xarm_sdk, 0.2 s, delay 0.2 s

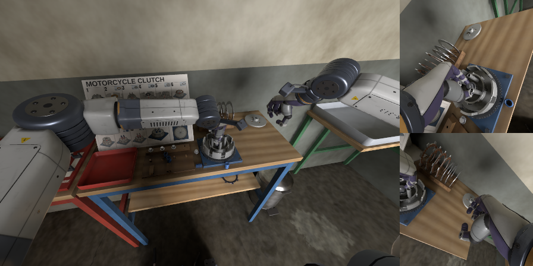R 510 -371 993, 0 0 -100, 100 0 0, 15, tips 17 26 106, 18 68 108, 6 43 74, -9 40 66, -21 39 59. L 534 -165 902, 0 0 -100, -80 60 0, 6, tips 15 -31 125, 15 -61 126, 7 -44 72, -10 -40 64, -21 -39 58. Base. Camera 133 -14 1307, 75 -13 -65, -18 -98 0
right.set_servo_cartesian([510.0, -371.3, 993.5, 179.9, 0.1, 90.1])
right.set_gripper_position(133)
right.move_thumb(16.7, 25.7, 106.1)
right.move_index(17.6, 68.2, 108.3)
right.move_middle(6.2, 43.3, 74.0)
right.move_ring(-9.5, 39.9, 65.9)
right.move_little(-20.9, 39.0, 59.3)
left.set_servo_cartesian([534.5, -165.4, 902.0, 179.9, -0.2, -126.7])
left.set_gripper_position(55)
left.move_thumb(14.9, -31.2, 124.8)
left.move_index(15.3, -61.0, 125.5)
left.move_middle(6.7, -43.8, 72.1)
left.move_ring(-9.9, -40.0, 64.3)
left.move_little(-21.2, -38.9, 57.7)
base.move(0.0, 0.0, 0.0)

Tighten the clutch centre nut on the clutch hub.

right.set_servo_cartesian([510.1, -371.5, 993.3, 179.9, 0.0, 90.1])
right.move_thumb(17.1, 25.4, 106.5)
right.move_middle(6.2, 43.3, 74.1)
right.move_ring(-9.5, 39.9, 65.4)
right.move_little(-20.7, 39.0, 59.3)
left.set_servo_cartesian([534.6, -166.3, 902.0, 180.3, -0.4, -131.9])
left.set_gripper_position(0)
left.move_thumb(19.3, -66.0, 108.6)
left.move_index(22.2, -29.1, 108.8)
left.move_middle(6.6, -43.9, 68.3)
left.move_ring(-9.8, -39.9, 60.0)
left.move_little(-20.0, -39.9, 54.1)
